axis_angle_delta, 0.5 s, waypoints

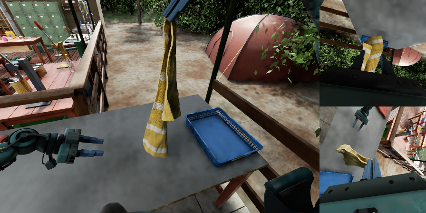R 439 -159 1430, 43 49 -76, 57 50 65, 3. L 462 98 1021, 0 -86 -52, 100 0 0, 44. Base. Head -18 38. Camera 111 -27 1446, 75 -24 -62, -31 -95 0

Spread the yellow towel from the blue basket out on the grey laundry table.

right position: -0.2 0.0 -0.4; rotation: -0.57 -0.39 0.72 17.2; gripper: 0.0
left position: 0.0 0.0 0.0
base: 0.0 0.0 0.0
